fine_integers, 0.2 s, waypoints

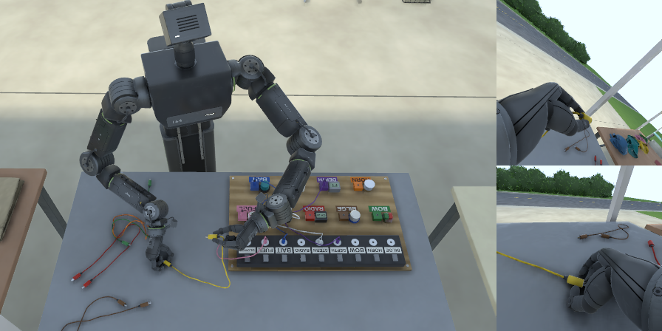R 469 -211 -1, 45 35 -82, 62 -79 0, 13, tips 15 21 91, 14 57 92, 5 37 62, -8 34 56, -18 33 50. L 592 -51 340, -36 -92 -15, -93 36 2, 2, tips 12 -29 105, 13 -48 105, 6 -38 53, -9 -35 47, -18 -35 43. Base. Camera 1162 -169 1436, -57 21 -79, 31 95 3
46909,-21134,-124,-26695,-9216,-8463,1308,1459,2130,9067,1421,5726,9153,543,3670,6239,-836,3383,5576,-1759,3309,4985,59198,-5075,33992,10345,-14685,8633,224,1191,-2852,10458,1326,-4839,10547,567,-3832,5290,-873,-3499,4724,-1817,-3480,4289,0,0,0

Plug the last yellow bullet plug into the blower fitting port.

46921,-21159,-309,-26687,-9211,-8468,599,1459,2629,9070,1521,5228,9154,544,3668,6189,-895,3390,5577,-1754,3326,5004,59211,-5103,33990,10344,-14683,8633,33,1352,-4273,9988,1529,-3543,10064,565,-3829,5274,-892,-3517,4707,-1780,-3481,4278,3,-3,-1
